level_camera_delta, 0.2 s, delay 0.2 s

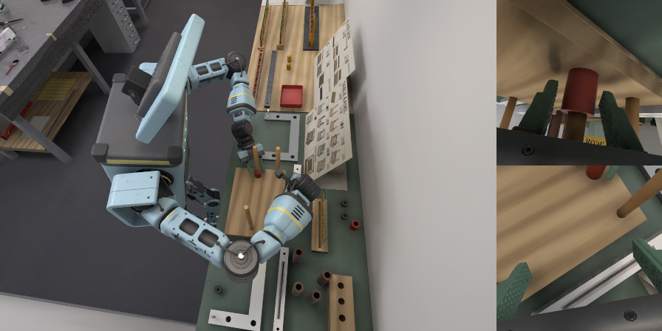R 49 950 454, -32 87 38, 47 -20 86, 109. L -52 1028 588, 28 70 -66, 92 0 39, 46. Base. Camera 1084, -8 85 52, 100 9 0

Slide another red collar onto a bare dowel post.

R500500500 L496490508 B500500500
